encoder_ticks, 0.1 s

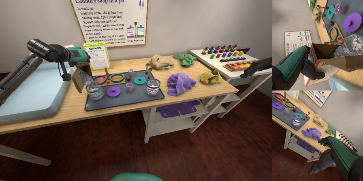R joints 4 67 41 122 84 -96 6, 396 -393 292, 0 1 -100, 97 25 0, 96, tips 15 -12 123, 21 106 124, 4 106 125, -13 107 122, -28 104 102. L joints 46 57 -24 106 44 -62 -36, 623 347 230, 56 51 -65, -66 75 1, 55, tips 15 -5 124, 22 -75 126, 4 -75 125, -12 -75 122, -28 -88 110. Torso joints 242. Base. Head 3 37. Camera 143 5 497, 71 4 -70, 5 -100 -1
2091,2815,2519,3436,3001,956,2113,96,15,-12,123,21,106,124,4,106,125,-13,107,122,-28,104,102,2575,2695,1771,3258,2543,1345,1644,55,15,-5,124,22,-75,126,4,-75,125,-12,-75,122,-28,-88,110,242,0,0,2048,2081,2468

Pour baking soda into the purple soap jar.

2091,2814,2520,3436,3000,956,2113,96,15,-13,123,21,106,124,4,106,125,-13,107,122,-28,104,102,2588,2688,1770,3239,2562,1338,1633,40,11,-36,120,21,-57,122,4,-65,122,-12,-71,121,-28,-89,109,242,0,0,2048,2080,2468
